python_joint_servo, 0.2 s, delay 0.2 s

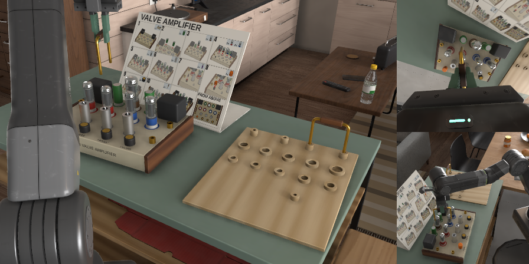R joints -95 46 39 0 95 15, 70 644 280, 1 0 -100, 98 -17 1, 13. Torso joints 431. Base. Camera 233 -451 610, 7 87 -49, 100 -8 1
arm.servo_j([-1.658, 0.808, 0.681, -0.005, 1.656, 0.262])
arm.gripper.move(0.013)
torso.move(0.431)
base.move(0.000, 0.000, 0.000)

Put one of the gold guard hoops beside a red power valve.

arm.servo_j([-1.774, 0.869, 0.636, -0.003, 1.634, 0.593])
arm.gripper.move(0.000)
